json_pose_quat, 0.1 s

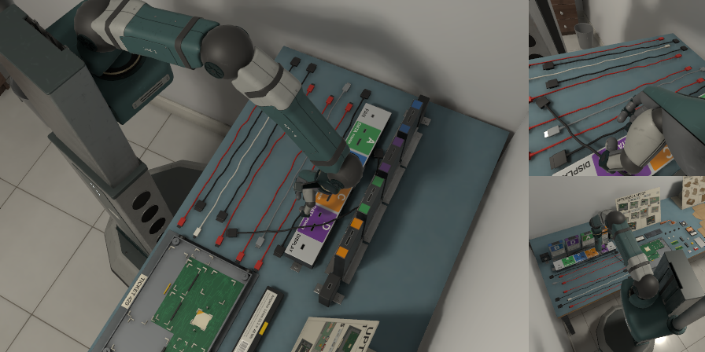R 137 -483 79, -52 -6 -85, 54 75 -39, 18, tips 17 24 107, 17 70 108, 6 43 74. Base. Camera -281 -895 1431, 28 35 -89, 68 -73 -7
{"arm": {"position": [0.137, -0.483, 0.079], "rotation": [0.244, -0.331, -0.903, 0.125], "gripper": 0.018, "thumb": [0.017, 0.024, 0.107], "index": [0.017, 0.070, 0.108], "middle": [0.006, 0.043, 0.074]}, "base": [0.000, 0.000, 0.000]}

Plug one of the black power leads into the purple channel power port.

{"arm": {"position": [0.119, -0.473, 0.072], "rotation": [0.259, -0.331, -0.902, 0.095], "index": [0.016, 0.070, 0.108]}}
